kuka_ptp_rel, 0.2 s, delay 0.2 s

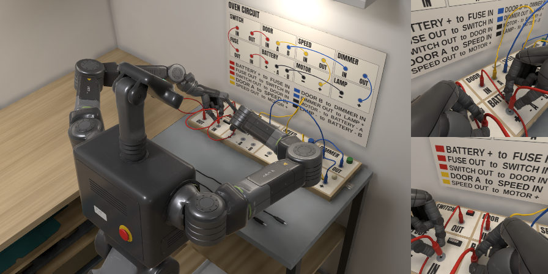R joints 91 13 -98 87 48 -47 104, 562 127 64, -3 56 -83, 100 1 -3, 0, tips 15 37 124, 16 58 126, 7 44 66, -10 42 59, -22 41 54. L joints 97 56 -105 85 128 -36 -1, 564 210 66, -20 -53 -83, -94 34 1, 0, tips 14 -36 125, 16 -57 126, 7 -44 66, -10 -42 59, -21 -40 53. Torso joints 224. Base. Camera -477 -747 1186, 54 53 -65, 67 -74 -5

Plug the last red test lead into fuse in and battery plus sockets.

R: PTP_REL {A1 -0.18, A2 -0.01, A3 -0.03, A4 -0.10, A5 -0.16, A6 0.10, A7 0.00}
L: PTP_REL {A1 -0.33, A2 -0.08, A3 0.07, A4 -0.10, A5 0.01, A6 0.19, A7 -0.19}
